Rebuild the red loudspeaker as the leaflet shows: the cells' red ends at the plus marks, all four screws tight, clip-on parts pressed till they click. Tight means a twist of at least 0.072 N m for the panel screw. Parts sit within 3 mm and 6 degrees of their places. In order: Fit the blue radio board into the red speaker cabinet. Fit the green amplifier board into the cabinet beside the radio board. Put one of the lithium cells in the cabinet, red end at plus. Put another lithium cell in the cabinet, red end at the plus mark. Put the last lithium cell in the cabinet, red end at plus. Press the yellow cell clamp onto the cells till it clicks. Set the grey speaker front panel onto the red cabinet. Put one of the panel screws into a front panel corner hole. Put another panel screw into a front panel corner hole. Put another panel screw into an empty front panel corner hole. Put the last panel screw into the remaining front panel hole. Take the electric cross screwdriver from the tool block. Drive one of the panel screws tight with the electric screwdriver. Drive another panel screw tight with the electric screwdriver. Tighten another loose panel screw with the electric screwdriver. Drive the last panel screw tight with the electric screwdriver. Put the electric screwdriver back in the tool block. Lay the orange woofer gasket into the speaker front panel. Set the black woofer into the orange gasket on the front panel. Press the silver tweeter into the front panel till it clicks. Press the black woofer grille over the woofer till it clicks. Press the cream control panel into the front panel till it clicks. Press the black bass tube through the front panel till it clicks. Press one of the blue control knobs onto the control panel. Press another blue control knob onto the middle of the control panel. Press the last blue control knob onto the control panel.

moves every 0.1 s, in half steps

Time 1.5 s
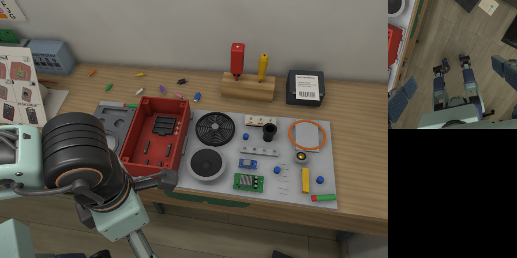C555 R465635288499600500548500412138e385542260

hold
B501499503
B504496510
B509492521
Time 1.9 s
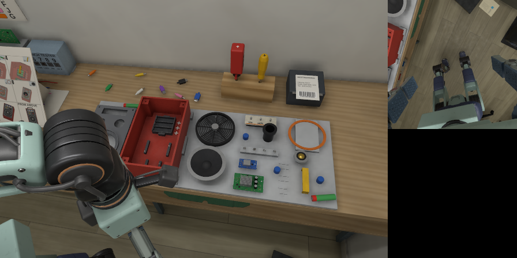C555 R465635289499600500549500413138e386542260

B513488531
B517485540
B521482549
B524479557
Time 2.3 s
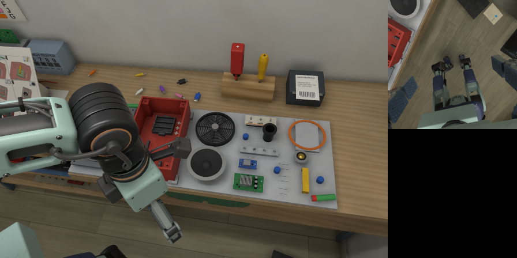C555 R471635300499600499561500421138e395542260

B527477563
B531475570
B532473574
B533472577
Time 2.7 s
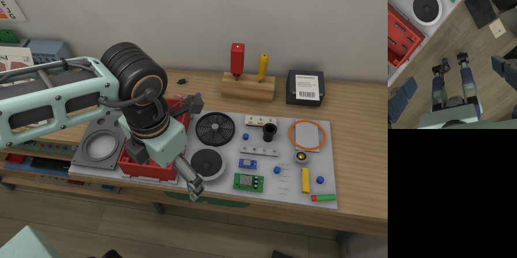C555 R477635315499600499575500434138e410542262

B534472580
B535472579
B533473576
B532473575
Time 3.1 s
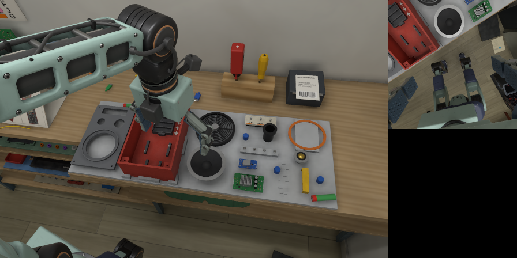C555 R479635338500600499590500456138e428542269

B530475571
B528477564
B525479558
B522481552
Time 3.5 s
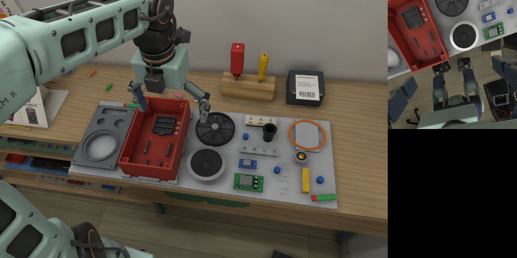C555 R477635355500600499597500474138e440542277

B518484544
B514487534
B510491523
B506495513
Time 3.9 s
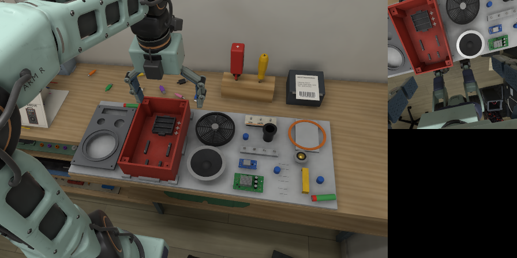C555 R475635363500600499599500484138e446542283

hold
hold
hold
hold
hold
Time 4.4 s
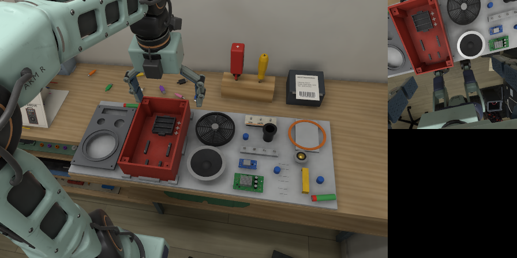C555 R475635363500600499599500484138e447542283

R517518498500484500460
R537538496500468500460
R550552496500458500460
R554560495500452500460
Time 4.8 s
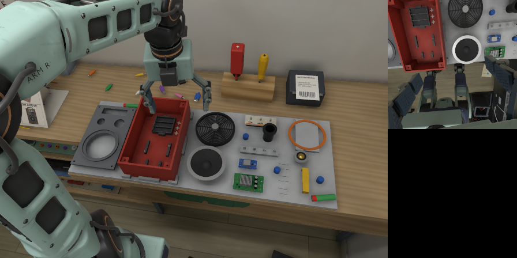C555 R482642363499600499600501504113e444543289

R556566493500452500460
R557568495501450499460
R557568495501450499460
R554566495501450499462
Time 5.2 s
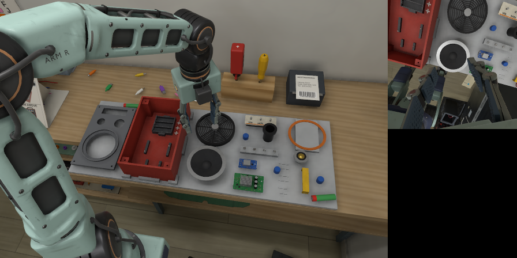C555 R493655362499600499593501537063e442546305

R557566495501450499500
R557568495501450499500
R557568495501450499500
R557570495500450497500
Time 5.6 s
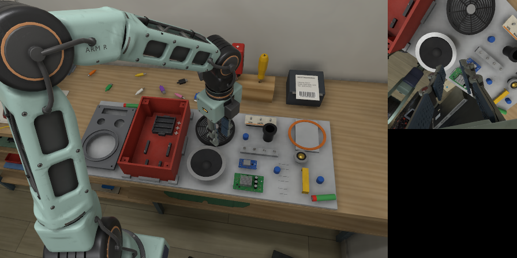C555 R506672360499600499570502572032e449552318

R557570495501450499500
R555570496501450499500
R556572493503450497500
R551570494503454497500
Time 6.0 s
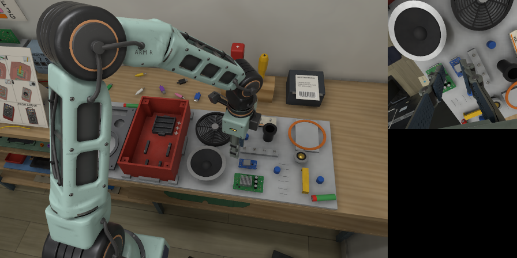C555 R519688359499600499538501592032e462559328

R543562497501464499500
R528548499501474499500e534528520
R513524499501486499500
hold
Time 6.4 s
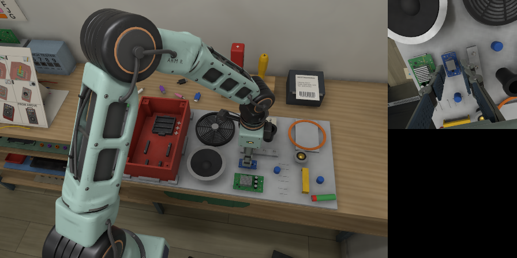C555 R525699358499600499518501598032e470566333

hold
R500500500
R500504500
R497516497
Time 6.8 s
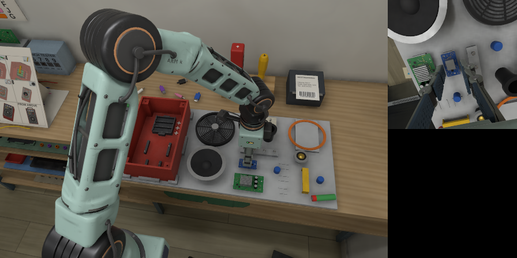C555 R526699358499600500518500598032e471566332

R498528494
R499528496
R499522499
R500514500
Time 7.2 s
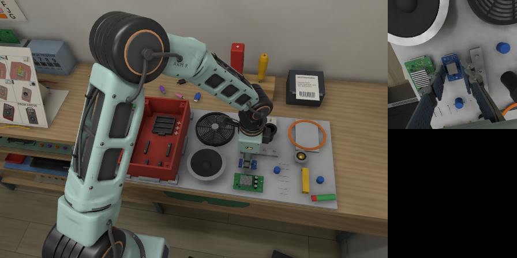C555 R525705358499600500518501598032e473568334

hold
hold
R500498500500500500477
hold
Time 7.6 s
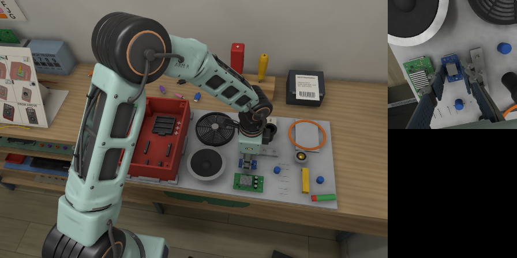C555 R525705358499600500518501598030e473568334

R500500500
hold
hold
hold
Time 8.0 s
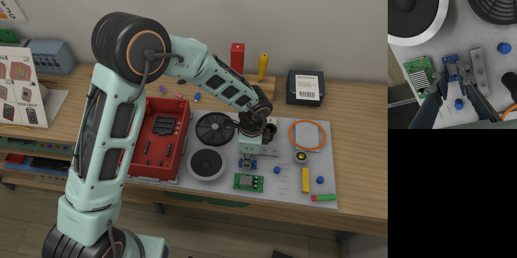C555 R525705358499600500518501598017e473568334

hold
hold
R497474500
R490446501
R467430500
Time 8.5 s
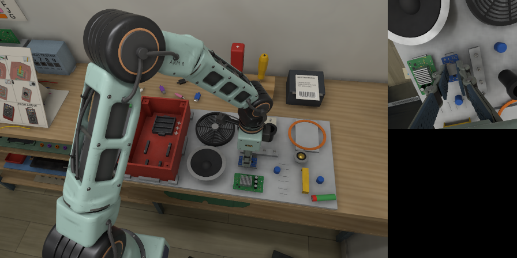C555 R524699358500600500518500598017e470565332

R445428501
R425436503
R412448503e432460459
R405460504e436466461
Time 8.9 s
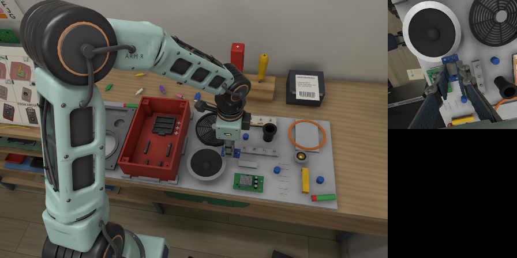C555 R512687358500600500518500598017e456554322

R402470504
R402474504
R399478504
R399484504
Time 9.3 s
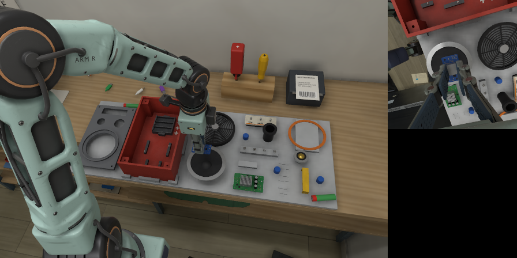C555 R487679359500600500518500598017e446548311

R399488504
R399496504
R399506504
R405524504
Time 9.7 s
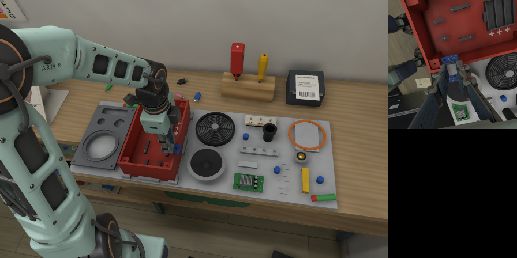C555 R465678359501600499518501598017e441545303

R409544503
R433566503
R454580503e471528569
R477574502
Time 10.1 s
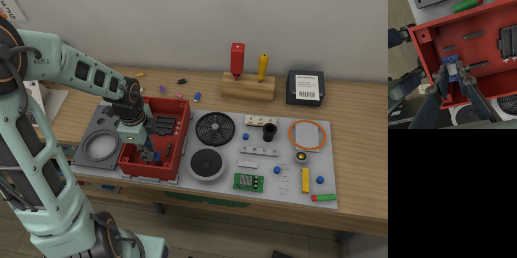C555 R450692360500600499518501598017e434549313

R494554500
R503528500
hold
R500500500
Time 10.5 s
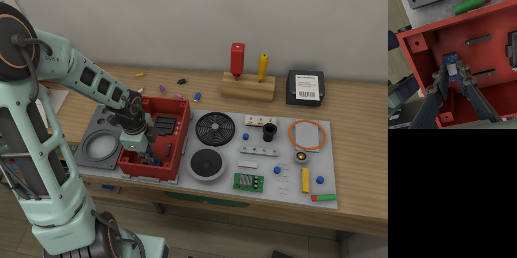C555 R449699360500600499518501598017e434552320

hold
hold
R500504500500498500500
R500510500
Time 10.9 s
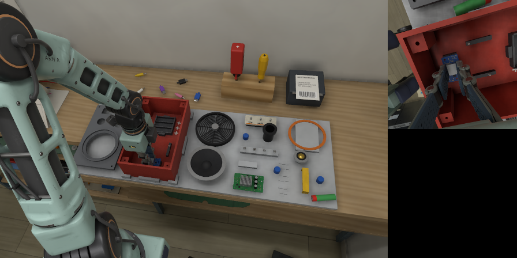C555 R449700360500600499518501598017e434552320

R500512500
R500512500
R500512500
R500512500
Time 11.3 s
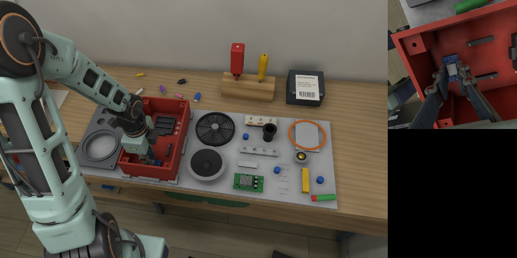C555 R449703360500600499518501598017e434554323

hold
R500502500
hold
hold
R500502500500500500510
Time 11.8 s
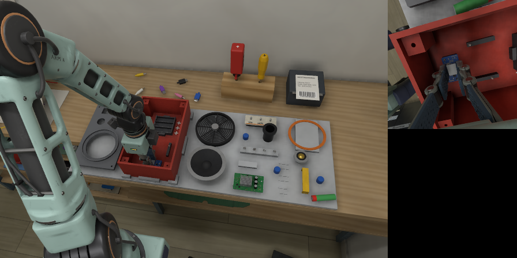C555 R449703360500600499518501598017e434554323

R500502500500500500509
hold
hold
hold
hold
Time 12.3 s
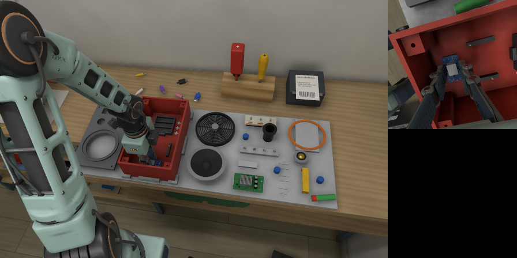C555 R449703360500600499518501598026e434554324

R500472500
R500442500
R501420499
R506410498
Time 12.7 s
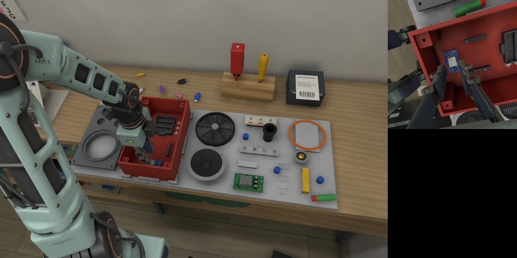C555 R449692360500600500518500598026e435549313

R524418494
R549438489497500500520
R575464482
R592486477
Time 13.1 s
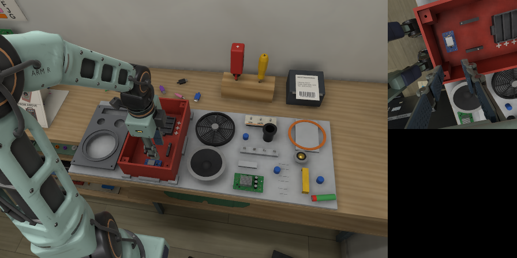C555 R459679357499600499517501598038e440545300

R601500475
R603512475e514506525
R599520476e515510538
R596524476500500497500e523514544
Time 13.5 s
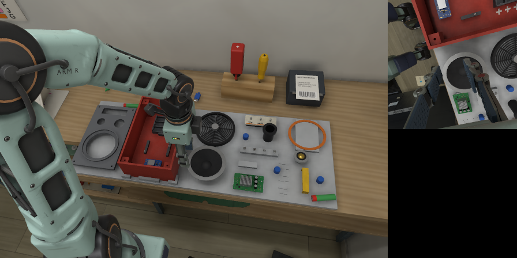C555 R480680352499600499517501598046e444546305

R601526475
R599528476
R598532474
R595534474
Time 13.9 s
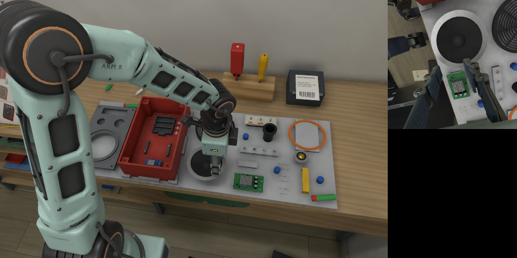C555 R505688346499600499518501598046e454551316

R593536476
R589540480
R566542484501502499500e552534534
R542536490e535528525
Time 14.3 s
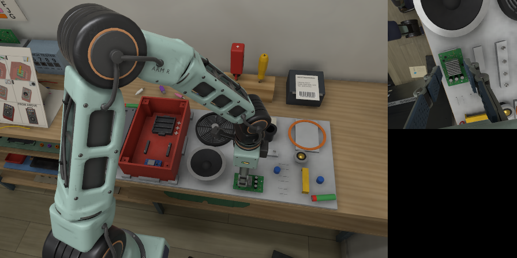C555 R520696342498600499518501598046e467558324

R519520494e518514511
Re504502502
R499500501
hold
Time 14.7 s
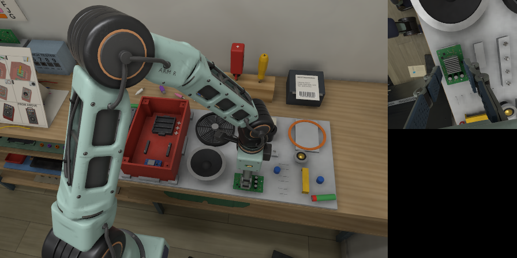C555 R523698342499600500518500598046e470560325

hold
hold
R500514500
R501528499499498499500e521512505
R501530499e524512503
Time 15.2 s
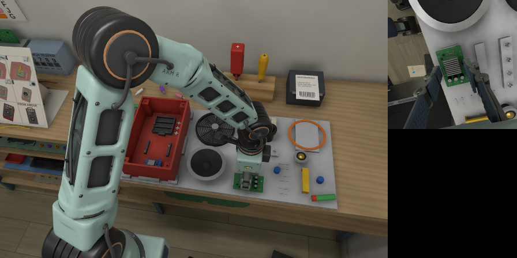C555 R523701342500600499518501598046e472561326

R500524500500500500500e520510501
Re513506499
R500504500
hold
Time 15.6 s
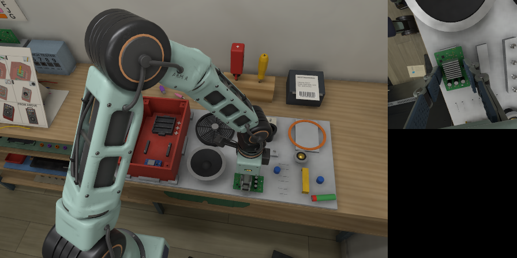C555 R523705342500600499518501598046e475563326

hold
R500500500500500500474
hold
hold
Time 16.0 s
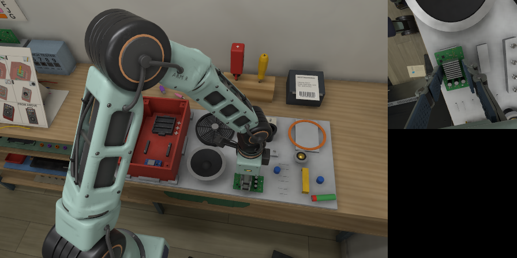C555 R523705342500600499518501598036e475563326

hold
hold
hold
hold
hold
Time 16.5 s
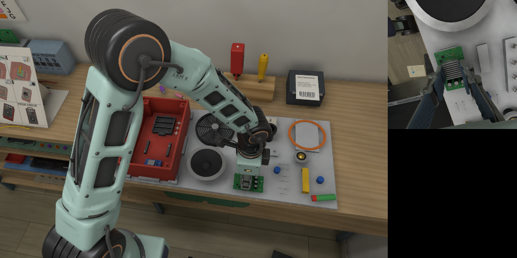C555 R523705342500600499518501598029e475563326

R499470501
R493440504
R471426512
R448424525
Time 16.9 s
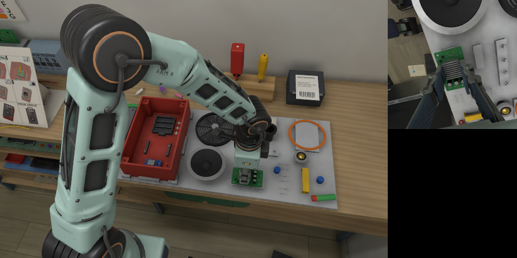C555 R520694343500600500518500598029e467557321

R429436534
R417452539
R408464544
R404474545e449486479
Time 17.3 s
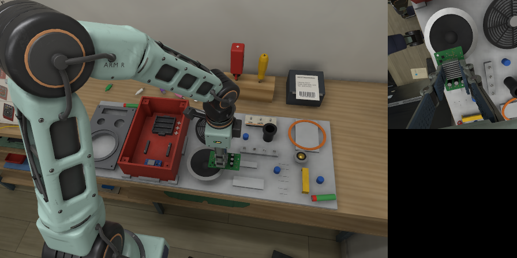C555 R503682351501600499518501598029e454550313

R402480547e453490483
R401484548
R401486548
R402490547
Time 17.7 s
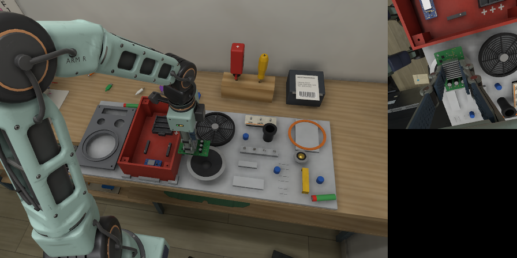C555 R483679360501600499518501598029e444548309

R402496547
R402504547
R405520544
R416538540
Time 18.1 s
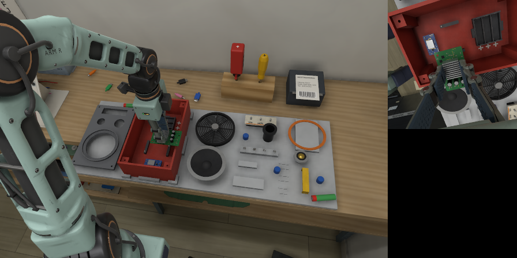C555 R459680371501600498518501598029e438549312

R440560529
R466576516e478532560
R485574508
R497558503
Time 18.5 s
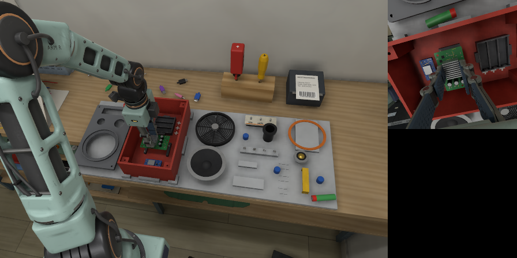C555 R450695375501600498518502598029e433555325

R503532500
hold
R501500499
hold
